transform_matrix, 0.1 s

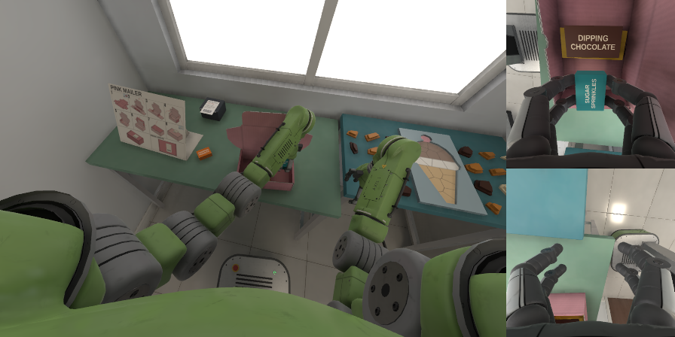R 440 -362 924, 0 0 -100, -100 0 0, 81, tips 19 -49 147, 18 48 147, -18 49 147, -18 -49 147. L 545 -76 917, 0 9 -100, 100 0 0, 38, tips 19 27 146, 18 -28 146, -18 -27 146, -18 27 146. Base. Head 6 58. Camera 102 5 1563, 53 6 -85, 11 -99 0
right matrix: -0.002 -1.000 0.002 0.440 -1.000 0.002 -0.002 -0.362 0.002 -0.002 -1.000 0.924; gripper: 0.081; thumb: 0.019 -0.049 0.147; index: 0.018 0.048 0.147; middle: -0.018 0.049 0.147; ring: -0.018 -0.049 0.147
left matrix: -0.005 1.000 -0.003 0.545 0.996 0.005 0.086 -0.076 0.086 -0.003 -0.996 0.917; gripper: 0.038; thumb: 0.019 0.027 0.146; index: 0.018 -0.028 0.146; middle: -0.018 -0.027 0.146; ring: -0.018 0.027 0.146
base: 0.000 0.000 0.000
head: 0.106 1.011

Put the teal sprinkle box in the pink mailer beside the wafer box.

right matrix: -0.002 -1.000 0.003 0.440 -1.000 0.002 -0.003 -0.362 0.003 -0.003 -1.000 0.924; gripper: 0.082; index: 0.018 0.049 0.147; middle: -0.018 0.049 0.146
left matrix: -0.005 1.000 -0.003 0.545 0.996 0.005 0.085 -0.076 0.085 -0.003 -0.996 0.910; gripper: 0.024; thumb: 0.019 0.017 0.144; index: 0.018 -0.014 0.143; middle: -0.018 -0.013 0.143; ring: -0.018 0.014 0.143
